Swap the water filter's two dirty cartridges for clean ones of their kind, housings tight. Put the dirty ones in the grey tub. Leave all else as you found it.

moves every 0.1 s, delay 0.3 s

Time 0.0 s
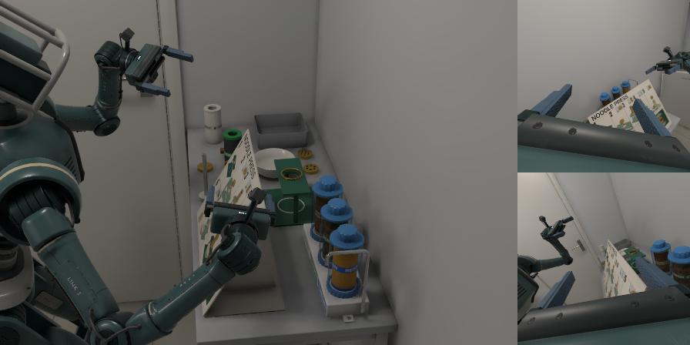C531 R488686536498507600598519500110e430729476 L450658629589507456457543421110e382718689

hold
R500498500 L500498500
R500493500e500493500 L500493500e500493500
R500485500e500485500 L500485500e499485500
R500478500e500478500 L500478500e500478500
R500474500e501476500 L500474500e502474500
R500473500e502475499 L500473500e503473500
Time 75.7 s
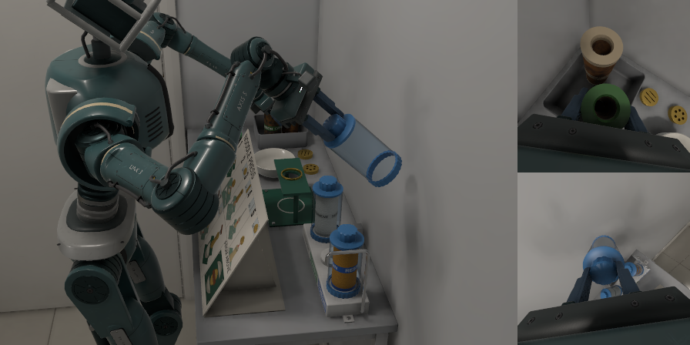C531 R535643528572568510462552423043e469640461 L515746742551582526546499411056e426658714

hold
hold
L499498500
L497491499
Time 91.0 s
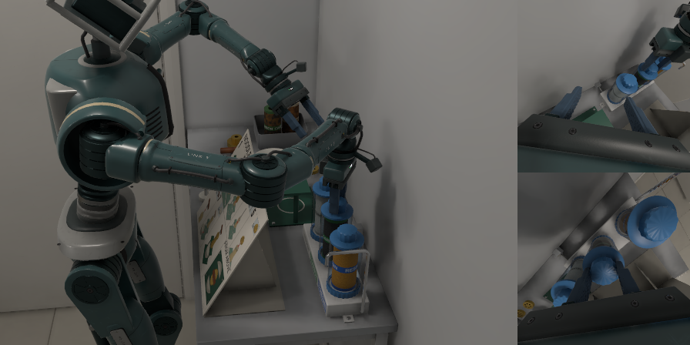C531 R544717569499600500450500414043e500661509 L534695626561567456442500419077e452646706

R501501500499560499500
R501501500499560498500e500501500
R501500500498560498500
R501500500498559498500
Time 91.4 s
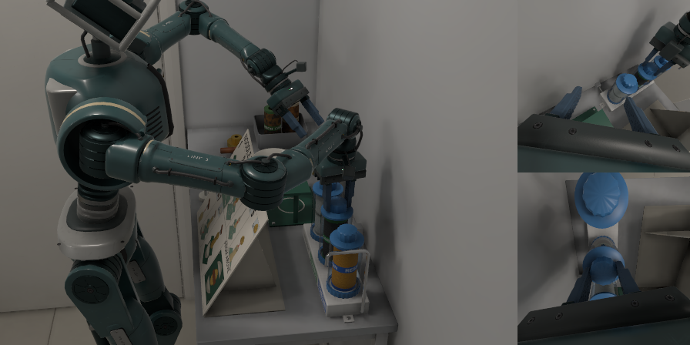C531 R545717569499600501402499480043e500663509 L534695626561567456442500419077e452646706

R501500500498559498500
R501500500498559498500
R500500500498559498500e500502501
R500500500498559498500
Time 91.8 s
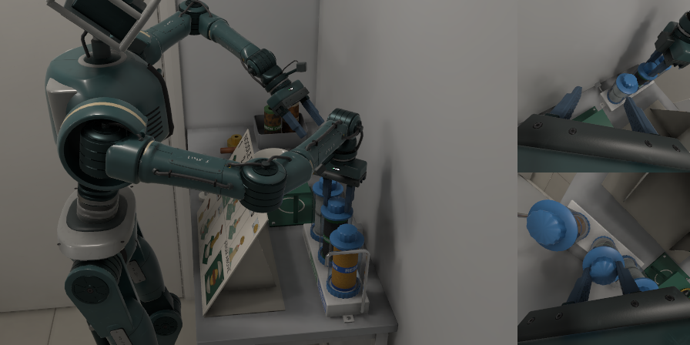C531 R545717569499600501420499560043e500664509 L534695626560567456442500419077e452646706

R500500500497558498500
R500500500497558499500e500502503
R500500500497559499500
R500500500497559499500
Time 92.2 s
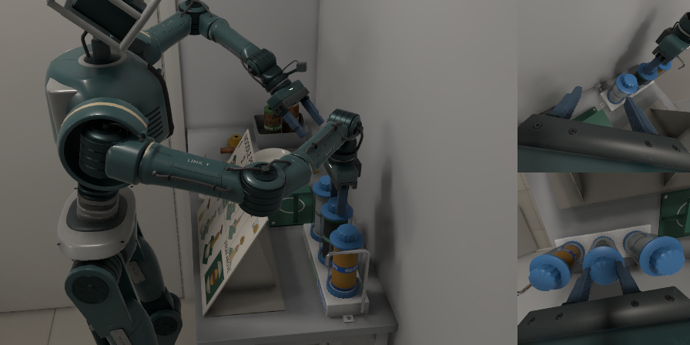C531 R545717569499600502493498600043e499666509 L534695626560567456442500419077e452646706

R500500500498558500500
R500500500498560500500e500502503
R500500500498559500500
R500500500499559500500
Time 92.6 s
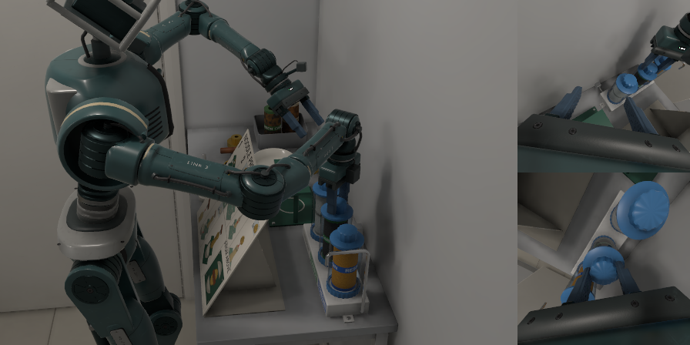C531 R545717569501600501569499573043e499668509 L534695626561567456442500419077e452646706

R500500500499555500511
R500500500499536500500
R500500500499515500500
hold
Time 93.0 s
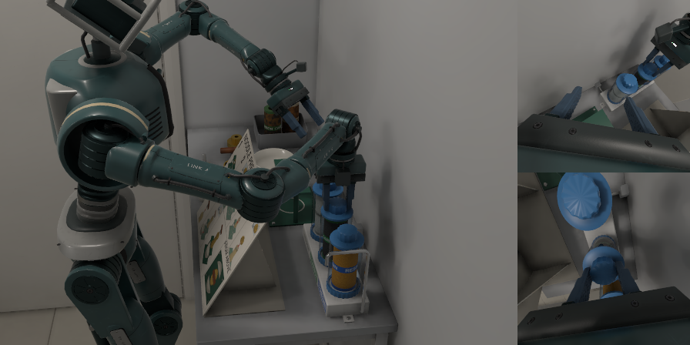C531 R545718569500600501600500497043e498670509 L534695626561567456442500419077e452646706

R500500499500496500500
R500500499500475501500e501493498
R500500499500452501500
R500500500500440501500
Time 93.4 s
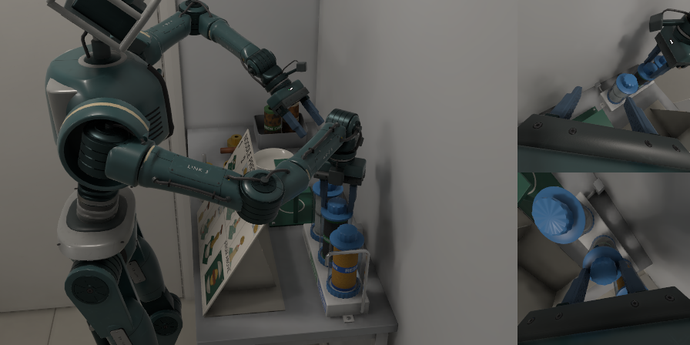C531 R545718569500600500594500466054e498671510 L534695626561567456442500419077e452646706

R500500500500437501500
R500500500500438501500
R500500500501438501500e501494498
R500500500501438501500
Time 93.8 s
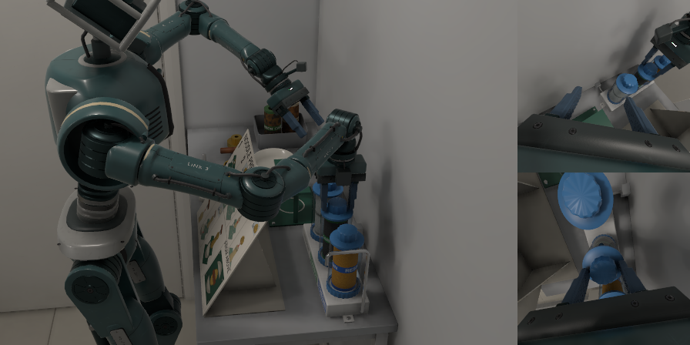C531 R545718568500600500598500520054e499669510 L534695626561567456442500419077e452646706

R500500500501437501500
R499501500500436501500e501494499
R500500500500438501500
R501499500500438501500
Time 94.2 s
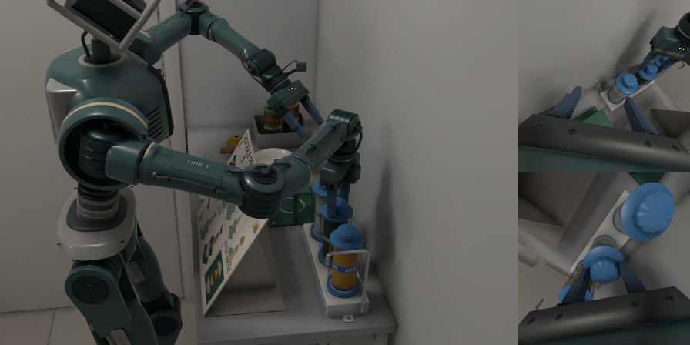C531 R545718568500600500547500588054e499667509 L534695626561567456442500419077e452646706

R500500500500437501500
R500500500501437501500e501494499
R500500500501438501500
R500500500500437501500
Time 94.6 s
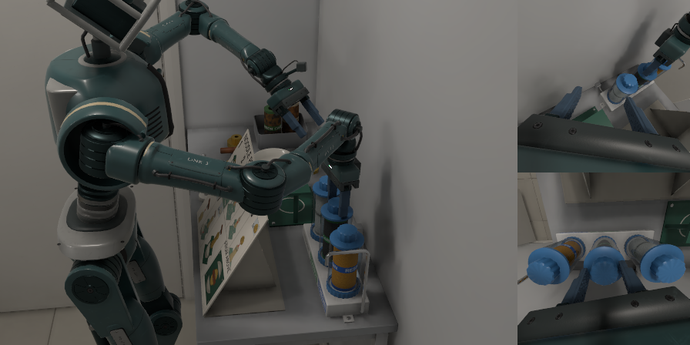C531 R545718568500600500460500592054e499665509 L534695626561567456442500419077e452646706

R500500500500438500500
R500500500500438500500
R500500499500437501500e501495500
R500500500500437501500
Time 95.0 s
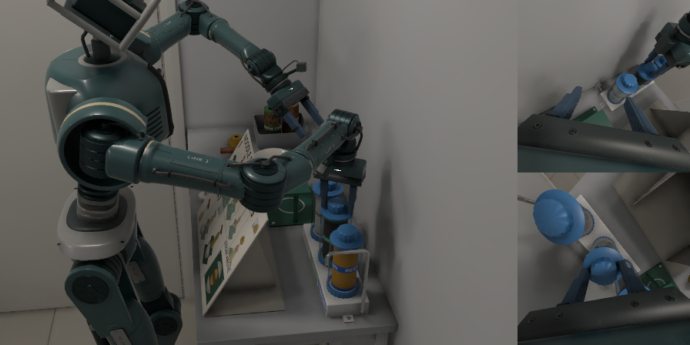C531 R545718568500600500403500526054e500663509 L534695626560567456442500419077e452646706

R500500500501437501500
R500500500501438501500
R500500500500442501478e501496501
R501500500500462500500
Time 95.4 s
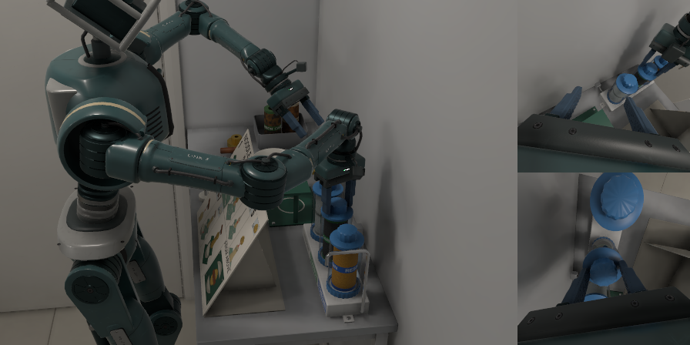C531 R545718568500600500419500441054e500662508 L534695626561567456442500419077e452646706

R500500500500485500500
hold
hold
hold
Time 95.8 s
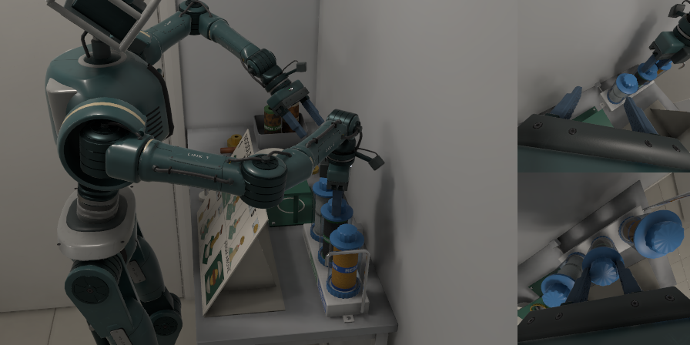C531 R545718569500600500482500402043e500661508 L534695626560567456442499419077e452646706

R500500499500524500500
R500500499500548500500
R500500499500560499500e500502500
R500500499499562499500
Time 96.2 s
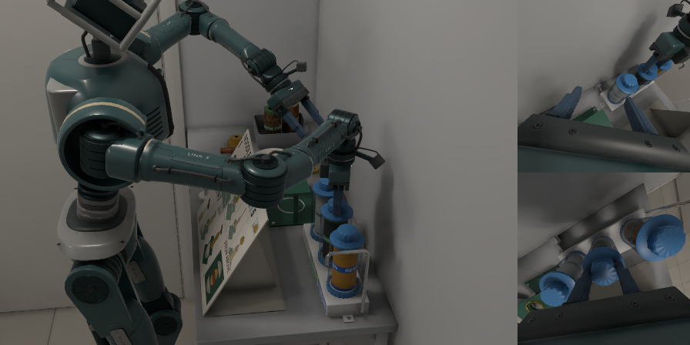C531 R545718569500600500482500402043e500661508 L534695627561567456442499419077e452646706

R500500499499560499500
R500500499499560499500e500501500
R500500500499561499500
R500500500499561499500
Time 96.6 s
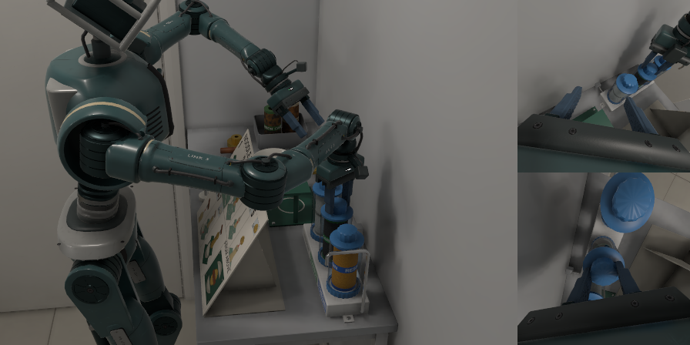C531 R545718568499600500415500448043e500662508 L534695626561567456442500419077e452646706

R500500500498560499500
R500500500498560499500e499502500
R501500500498560498500
R501500499498561498500
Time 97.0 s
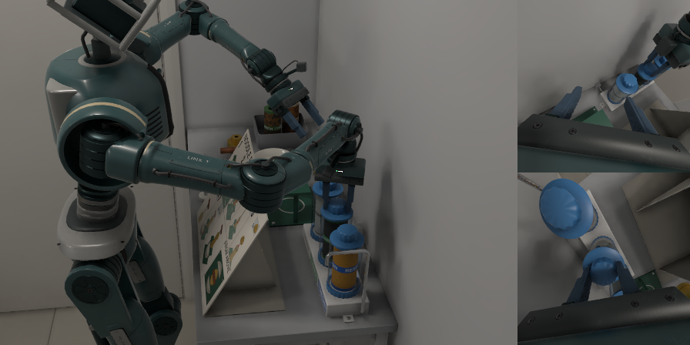C531 R544718568499600501405499531043e499664508 L534695626560567456442500419077e452646706

R501500499498561498500
R501500499498560499500e500501501
R501500499497561499500
R501500499497560499500
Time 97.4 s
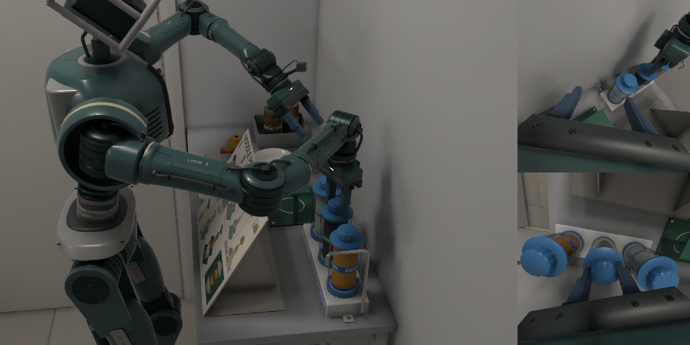C531 R544718569499600502461498592043e499666508 L534695626561567456442500419077e452646706

R501500499497560499500
R501500499497560500500e500503504
R501500499497561500500
R501500499497559500500
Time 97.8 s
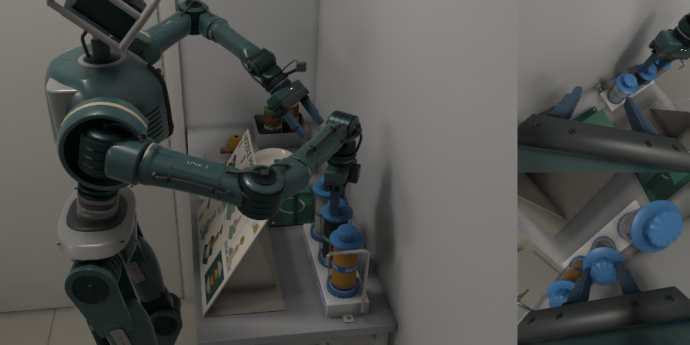C531 R544718569500600502544498590043e499667508 L534695626561567456442500419077e452646706

R500500498497550500500e500503504
R500500498498540501500
R500500499498530501500
R500500499499523501500
